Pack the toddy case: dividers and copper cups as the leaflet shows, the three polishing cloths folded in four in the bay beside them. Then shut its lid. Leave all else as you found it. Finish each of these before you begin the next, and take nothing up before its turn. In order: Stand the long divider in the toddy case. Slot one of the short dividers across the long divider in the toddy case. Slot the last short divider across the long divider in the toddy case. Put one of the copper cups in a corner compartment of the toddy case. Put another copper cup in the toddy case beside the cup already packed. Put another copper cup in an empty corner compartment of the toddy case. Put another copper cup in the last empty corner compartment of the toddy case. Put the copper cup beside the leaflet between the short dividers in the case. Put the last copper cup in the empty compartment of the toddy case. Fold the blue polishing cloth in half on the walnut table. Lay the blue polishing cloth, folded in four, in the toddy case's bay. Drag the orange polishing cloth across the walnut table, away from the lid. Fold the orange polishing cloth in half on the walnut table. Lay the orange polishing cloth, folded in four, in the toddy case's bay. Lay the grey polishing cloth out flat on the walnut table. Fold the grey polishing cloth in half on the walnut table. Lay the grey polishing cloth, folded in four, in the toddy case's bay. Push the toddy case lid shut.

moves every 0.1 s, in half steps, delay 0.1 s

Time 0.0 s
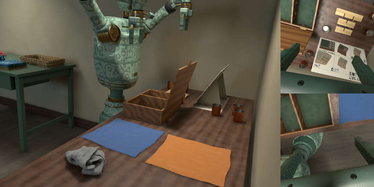C516 R498523572500600500461500408110e425462575 L572503651501600501540499592110e555462720

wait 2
L502502501500496500500
L505506504500492500500
L508510506500488500500
R499498502 L509514508502482501500
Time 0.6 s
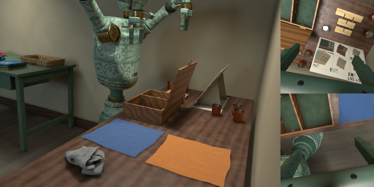C516 R498523572500600500461500408110e425462575 L573505652501600501535499594110e556463721

L511520509502476501500
L514524512502470501500e519520511
L517530514502464501500
L520534517502460501500
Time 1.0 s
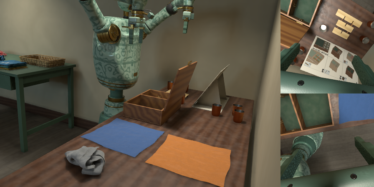C516 R498523572500600500461500408110e425462575 L576510654499600502515498599110e559466723

L520538517502456501500
L520540520502452501500e526530519
L520546522502446501500e529536522
L523550525502442501500e528538526
